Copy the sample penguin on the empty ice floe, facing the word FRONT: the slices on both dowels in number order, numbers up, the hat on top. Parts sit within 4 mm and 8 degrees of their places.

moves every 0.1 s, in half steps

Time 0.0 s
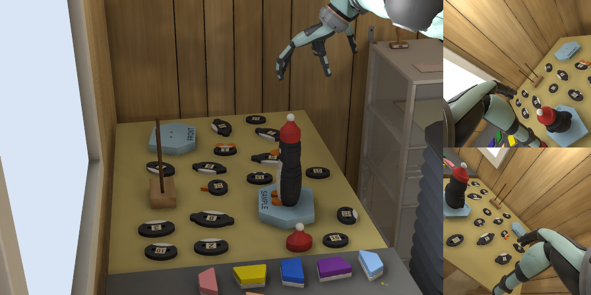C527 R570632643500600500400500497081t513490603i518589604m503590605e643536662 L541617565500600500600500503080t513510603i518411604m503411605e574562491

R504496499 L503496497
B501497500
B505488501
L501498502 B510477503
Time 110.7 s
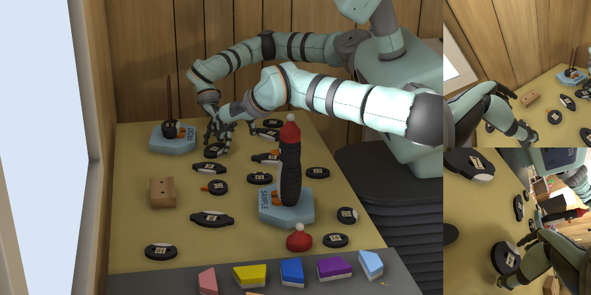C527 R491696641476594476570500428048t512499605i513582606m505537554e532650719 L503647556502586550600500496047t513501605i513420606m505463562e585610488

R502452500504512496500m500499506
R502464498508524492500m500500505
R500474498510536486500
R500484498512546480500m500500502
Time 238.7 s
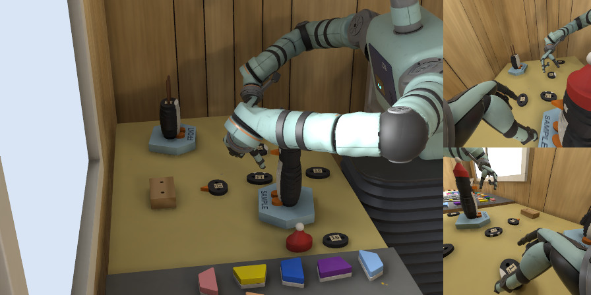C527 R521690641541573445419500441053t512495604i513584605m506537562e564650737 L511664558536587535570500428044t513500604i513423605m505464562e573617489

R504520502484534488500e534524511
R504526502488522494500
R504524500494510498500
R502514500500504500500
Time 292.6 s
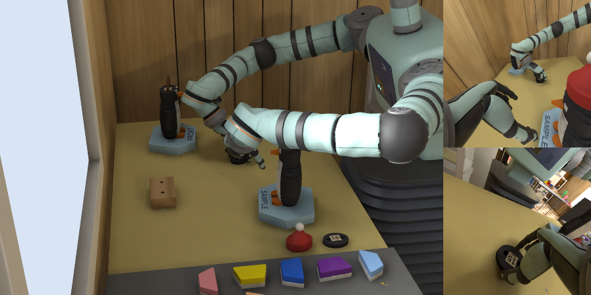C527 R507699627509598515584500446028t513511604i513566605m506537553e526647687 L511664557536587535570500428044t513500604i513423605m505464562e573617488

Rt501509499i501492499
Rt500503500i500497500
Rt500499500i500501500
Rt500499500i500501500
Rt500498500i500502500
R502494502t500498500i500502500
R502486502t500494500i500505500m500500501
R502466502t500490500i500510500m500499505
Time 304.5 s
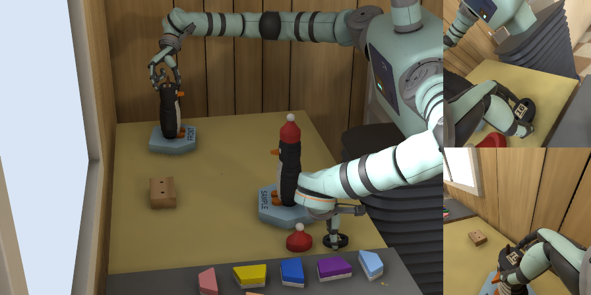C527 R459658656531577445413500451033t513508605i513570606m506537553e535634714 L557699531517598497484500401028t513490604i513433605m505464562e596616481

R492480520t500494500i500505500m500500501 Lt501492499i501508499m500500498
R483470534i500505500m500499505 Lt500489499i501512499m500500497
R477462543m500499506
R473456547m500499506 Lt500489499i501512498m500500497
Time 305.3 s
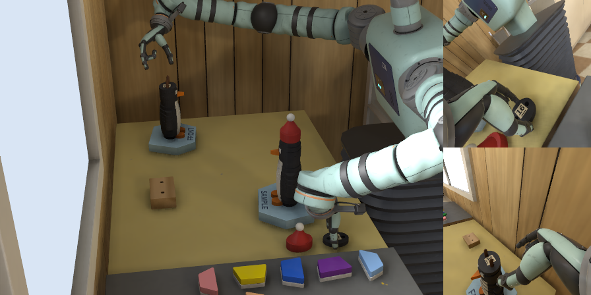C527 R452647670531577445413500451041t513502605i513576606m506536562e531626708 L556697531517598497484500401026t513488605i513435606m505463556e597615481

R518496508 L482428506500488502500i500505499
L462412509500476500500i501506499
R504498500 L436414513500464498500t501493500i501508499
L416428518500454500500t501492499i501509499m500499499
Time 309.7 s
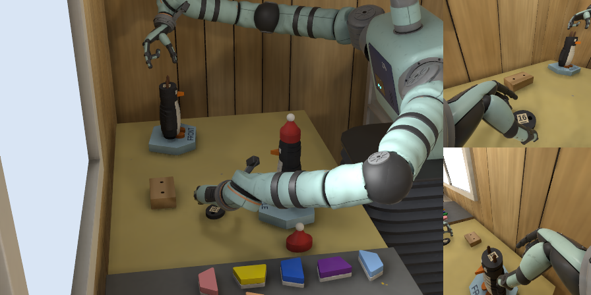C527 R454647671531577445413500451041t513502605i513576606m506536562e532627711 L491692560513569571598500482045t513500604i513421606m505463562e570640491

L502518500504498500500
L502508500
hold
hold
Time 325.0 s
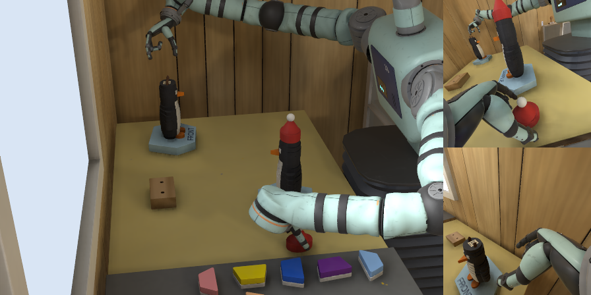C527 R453646689521577440406500467041t513502605i513576606m506536562e537626713 L535694527547587518535500406046t513501605i512421605m505463562e591649480

hold
hold
L500510504500504500500
L500522506500508500500
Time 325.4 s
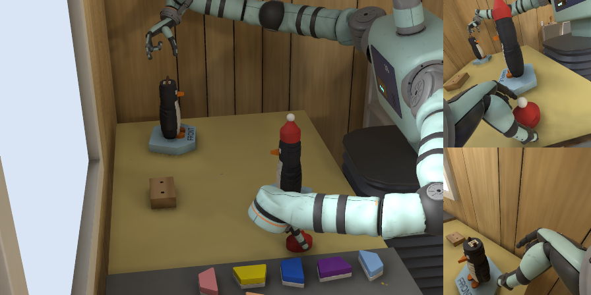C527 R453646689521577440406500467041t513502605i513576606m506536562e537626713 L535695527547587517534500406046t513501605i512421605m505463562e590650481

L500516504
L500506502
hold
hold
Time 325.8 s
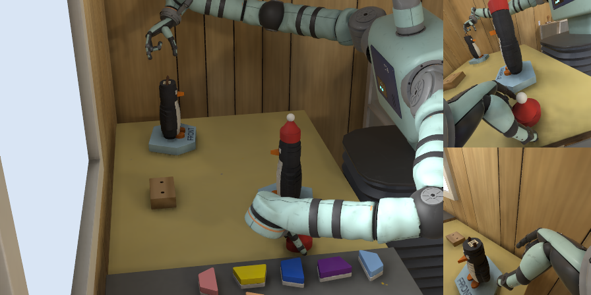C527 R453646689521577440406500467041t513502605i513576606m506536562e537626713 L535698528548586516532500405046t513501605i512421605m505463562e589652482

hold
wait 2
Lt500495500i501505500
Lt500489500i501511500
Lt500489500i500512500
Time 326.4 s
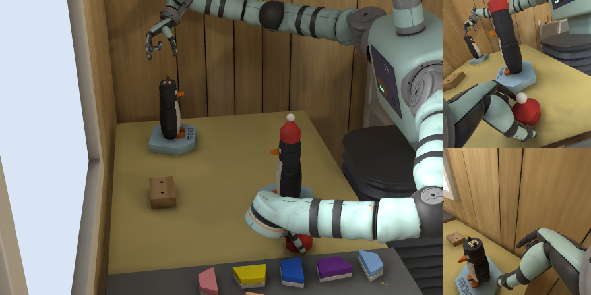C527 R453646689521577440406500467041t513502605i513576606m506536562e537626713 L535698528548587516532500405035t513494605i513428605m505463562e589652482

Lt500490500i500511500
Lt500492500i500505500
Lt500503500i500501500
Lt500500499i500504500
Lt500495499i500509499m500500498
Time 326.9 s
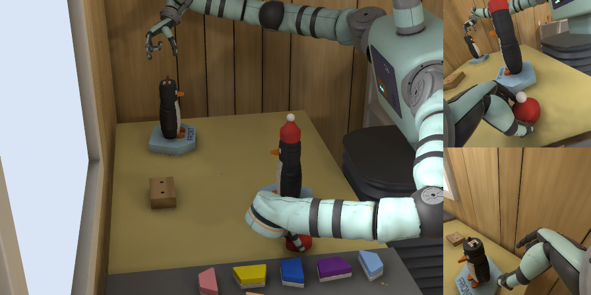C527 R453646689521577440406500467041t513502605i513576606m506536562e537626713 L535698528548587516532500405029t513490605i513434606m505463562e589651482

Lt500490499i501511498m500500497
hold
Lt501487499i502512498m500500497
hold
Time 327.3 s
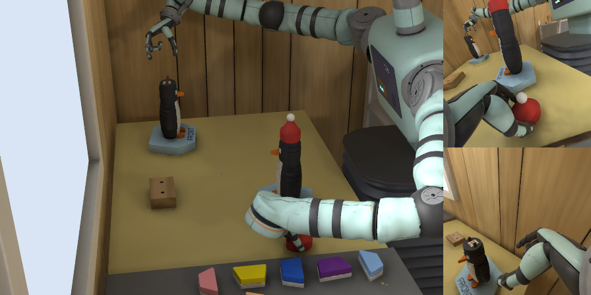C527 R453646689521577440406500467041t513502605i513576606m506536562e537626713 L535698528548587516532500405026t513489604i513437605m505463558e589652482

Lm500500497
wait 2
Li500511498m500500498
L502492502
L502474502
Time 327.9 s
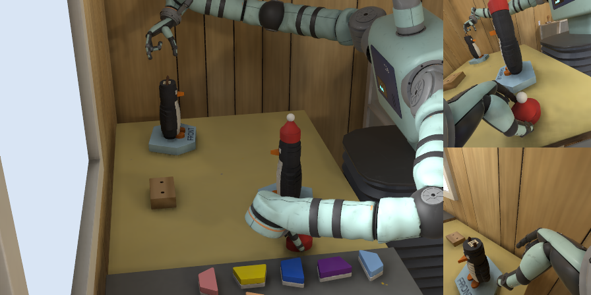C527 R453646689521577440406500467041t513502605i513576606m506536562e537626713 L535697528548587516532500405026t513489604i513437605m505463555e589651482

L496454504500496500500m500499498
L480442512500486500500
L461440523500474500500
L439460537500460500500
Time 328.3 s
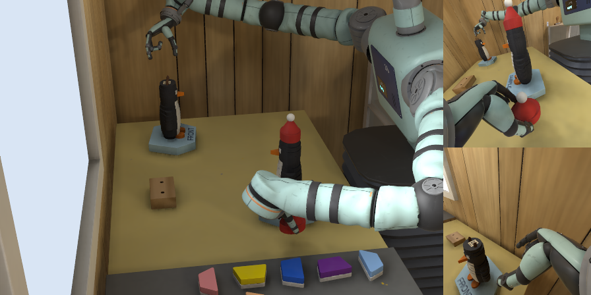C527 R453646689521577440406500467041t513502605i513576606m506536562e537626713 L530686531546587520541500409026t513489604i512437605m505462553e588646481

L419482548500448500500
L411492558500442500500
L409494566500442502500
L414494574500444504500
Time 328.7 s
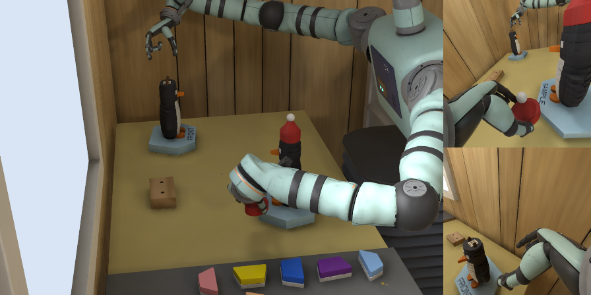C527 R453647689521577440406500467041t513502605i513576606m506536562e537626713 L510684544535586536574498433026t513489604i512437605m505462553e580649485

L424494580500448504500
L438496589502452504500
L452502595502458504500
L466520587500466502500
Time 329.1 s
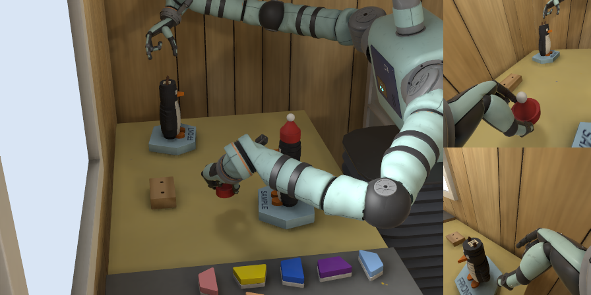C527 R453646689521577440406500467041t513502605i513576606m506536562e537626713 L496684563520586546593499462026t513489604i512437605m505462553e569652491

L476540571500474502500
L487550546500484502500
L496550522500492502500
L502538506
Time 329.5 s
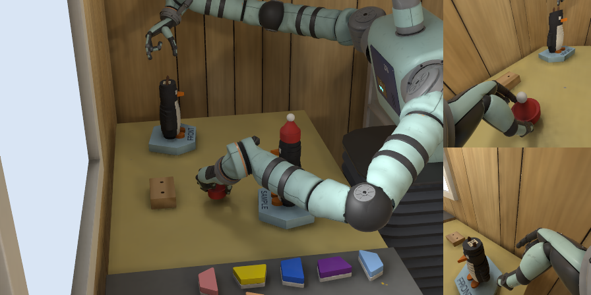C527 R453647689521577440406500467041t513502605i513576606m506536562e537626713 L492694574513586549597499475026t513489604i512437605m505462553e565659498

L504524500
hold
L502500500
L502498500
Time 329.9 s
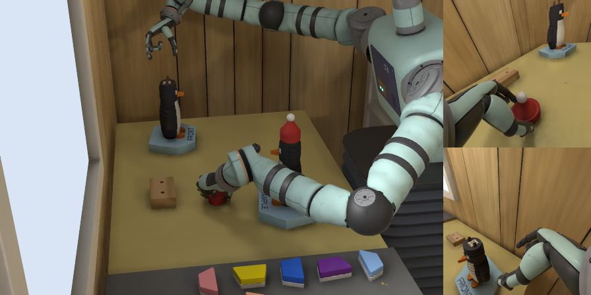C527 R453646689521577440406500467041t513502605i513576606m506536562e537626713 L492698574513586549597500475026t513489604i512437605m505462553e566661499

hold
R506496494t499497500i500504500 Lt500491499i501509499
R513494476500502500500 Lt500497500i500503500
R523490457t500498500 L502498500t500501500i500499500
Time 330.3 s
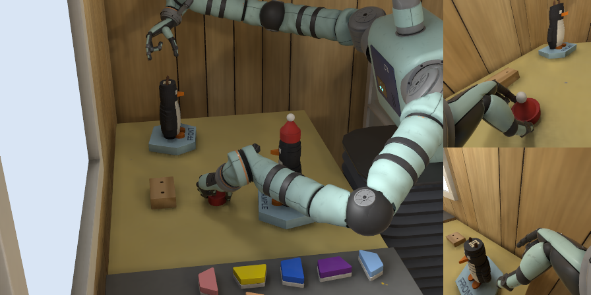C527 R454646686521577440405500467045t513500605i512579606m506536562e538627714 L492698574513586549597500475027t513489605i512436605m505462553e566661499

R536486431500504500500t500499500 Lt500501500i500499500
R544484409500506500500 Lt500502500i500498500
R550490397500506500500e525498527 L502494498t500502500i500498500
R552498391498508500500e518492518 L502486498t500505500i500493500m500500501
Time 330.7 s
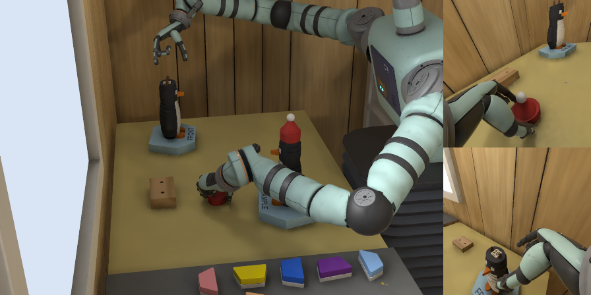C527 R462645668518578440404501471046t513499605i512579606m506536562e545627722 L492698574513586549597500475031t513491605i512434605m505462553e566661499

R552512391498510500500 L502468500t500507500i500491500m500501505
R550524395500510500500 L502448496t500504500m500502506
R548538399498510500500 L504434478m500501506
R548548401498510502500 L507430456m500500505
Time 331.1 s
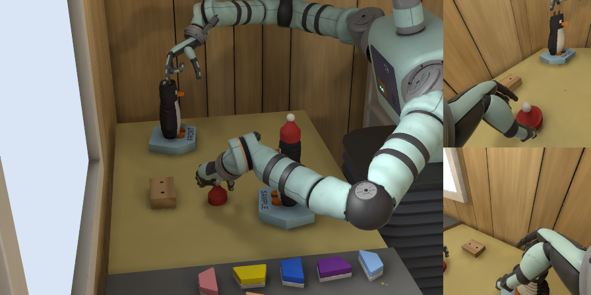C527 R472650645514578439402501479046t513499605i512579606m506536562e546627723 L492688572513587548597500475039t513497605i512425605m505464559e565656496

R546556405500510502500 L508434428
R544560407500512500500 L510440408i501500500
R544562409500514500500 L512444400
R544562411500514500500 L512444400
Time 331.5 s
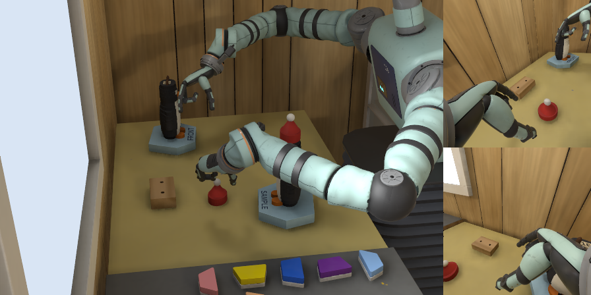C527 R481664624508578438401500488046t513499605i513579606m506536562e541633717 L494675554512587548597500475040t513497605i513425605m505463562e573645486

R544566413500514500500 L512448404
R542568413500516502500 L510452414
R540568413500516502500 L507464436
R538566417500516500500 L505474460
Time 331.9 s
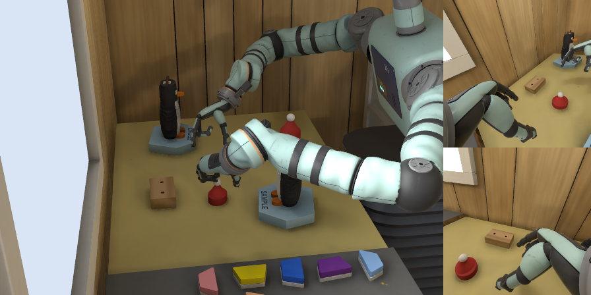C527 R489680604501578437400500499046t513499605i513579606m506536562e535649703 L495665536512586549597500475040t513497605i513425605m505463562e580637481

R532562423500514500500 L504486480
R526552433500512502500
R515536450500508502500
R507520470500504500500
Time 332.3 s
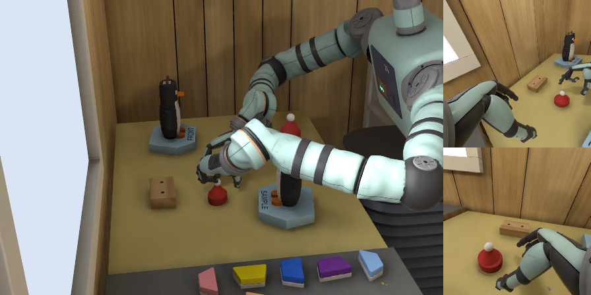C527 R494691589495578438400500507046t513499605i513579606m506536562e534662688 L495664533513586549597500475040t513497605i513425605m505463562e581636481

R504506488
R502500500
hold
hold
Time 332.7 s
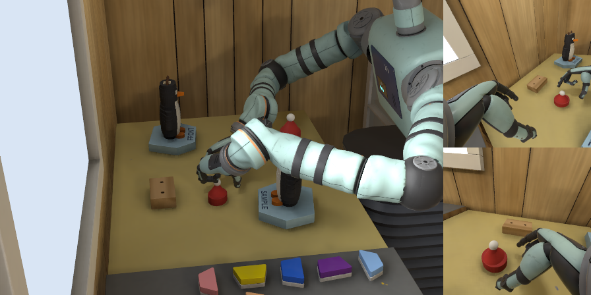C527 R494693587495578438400500508046t513499605i513579606m506536562e535663686 L495664533513586549597500475040t513497605i513425605m505463562e581636481

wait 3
R500496504 L502496502
R500496506
hold
R502498502
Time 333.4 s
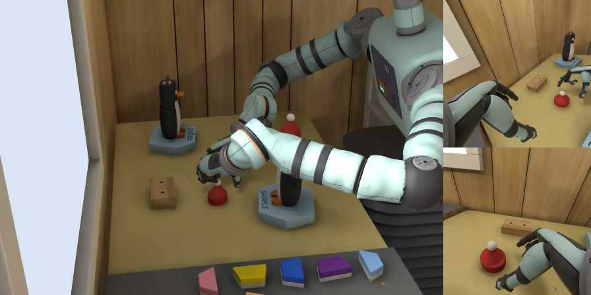C527 R494693588495578438400500508046t513499605i513579606m506536562e535663686 L495664533513586549597500475040t513497605i513425605m505463562e581636481

hold
hold
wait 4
R500502490500496500500
R499508476500492500500
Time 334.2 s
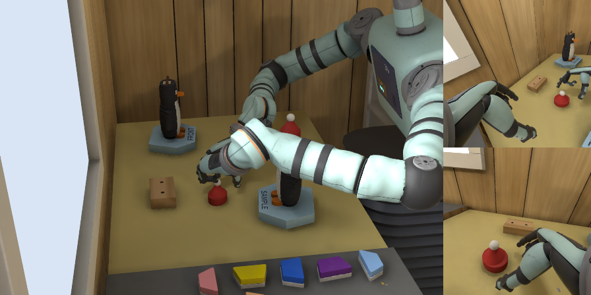C527 R493694586497578438400500506046t513499605i513579606m506536562e534663686 L495664533513586549597500475040t513497605i513425605m505463562e581636481

R499514466e495502470
R501518462e495504464
R501514470500498500500e499506470
R500508482e500506480
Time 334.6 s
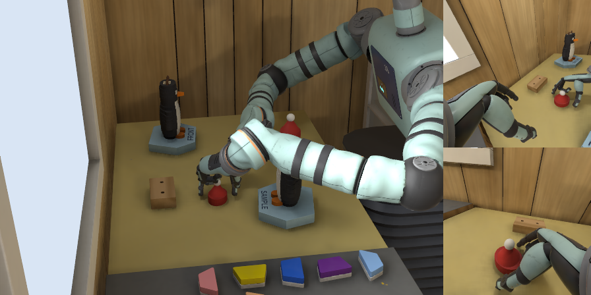C527 R493697578498578438400500503046t513499605i513579606m506536562e533664679 L495664533513586549597500475040t513497605i513425605m505463562e581636481

R502502492e500504488
Re500502496
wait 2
Rt500505500i500496500
Rt500510500i500490500
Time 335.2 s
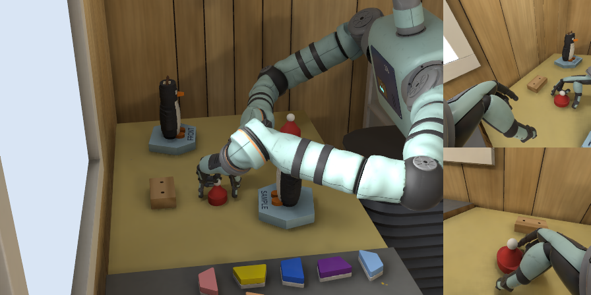C527 R493698578498578438400500503045t513500605i513579606m506536562e534664677 L495664533513586549597500475040t513497605i513425605m505463562e581636481

Rt500511500i500490500
Rt500510500i500490500
Rt500505500i500499500
Ri500497500
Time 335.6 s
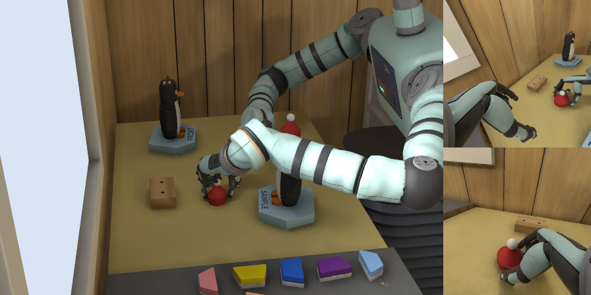C527 R493698578498578438400500503029t512511605i512569606m506536562e534664677 L495664533513586549597500475040t513497605i513425605m505463562e581636481

Rt501505499i501492499m500500498
Rt501508499i501489499m500500497
Rt501509499
Rt500513498i501489498m500500497
Ri501489498
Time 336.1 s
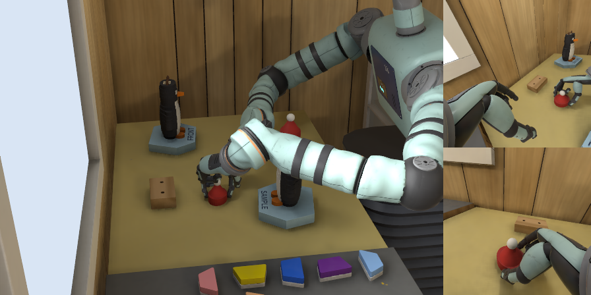C527 R493698578498578438400500503026t513512604i513565605m506536558e534664677 L495664533513586549597500475040t513497605i513425605m505463562e581636481

Rm500500497
hold
hold
Rt501511499m500500498
R500484504
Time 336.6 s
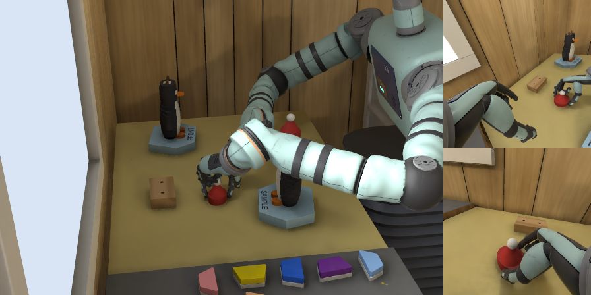C527 R493698578498578438400500503026t512513604i513566605m506536555e534664677 L495664533513586549597500475040t513497605i513425605m505463562e581636481

R500464506
R492444520m500501498
R477426539498498500500e481450538
R465422561500494500500
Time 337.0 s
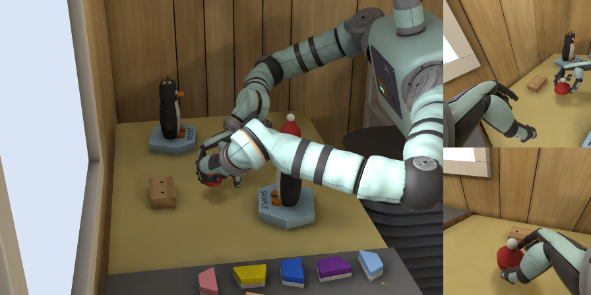C527 R489685584499578437400500502026t512512604i513565605m506537553e531658682 L495664533513586549597500475040t513497605i513425605m505463562e581636481

R454428577500492500500
R448436585500492500500
R446440587500492500500
R446442589500492500500
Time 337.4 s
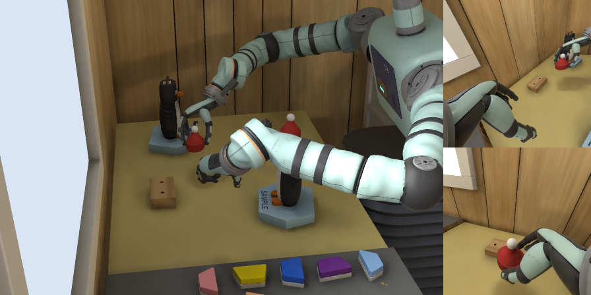C527 R478672602502578438400500496026t512512604i513565605m506537553e531645697 L495664533513586549597500475040t513497605i513425605m505463562e581636481

R446442589500492500500
R448442589500492500500
R448442589500492500500
R448442589500492500500
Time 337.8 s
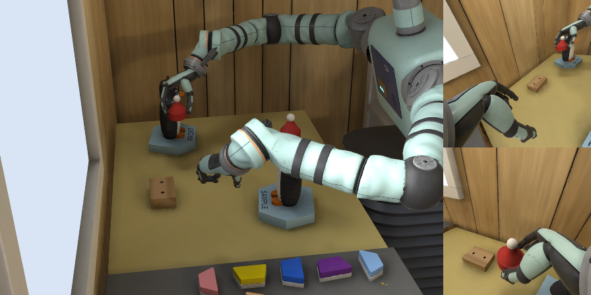C527 R466660622506578438400500490026t512512604i513565605m506537553e534635708 L495664533513586549597500475040t513497605i513425605m505463562e581636481

R446442589500492500500
R446444589500492500500
R448442589500492500500
R454446583500494500500
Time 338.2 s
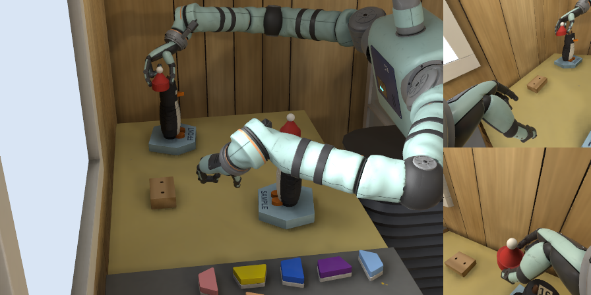C527 R455647642510578438401500484026t512512604i513565605m506537553e536629711 L495664533513586549597500475040t513497605i513425605m505463562e581636481

R460454577500494500500
R475468561500494500500
R493486542
R503496524
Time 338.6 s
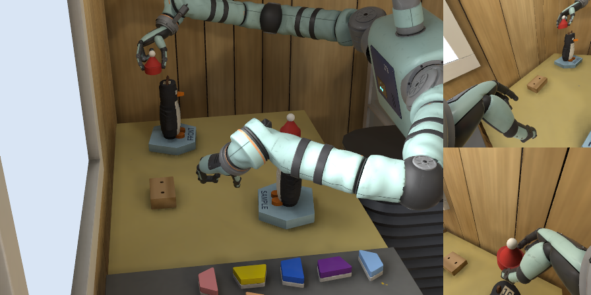C527 R450642654512578438402500481026t512512604i513565605m506537553e535627710 L495664533513586549597500475040t513497605i513425605m505463562e581636481

R504498512
hold
hold
hold
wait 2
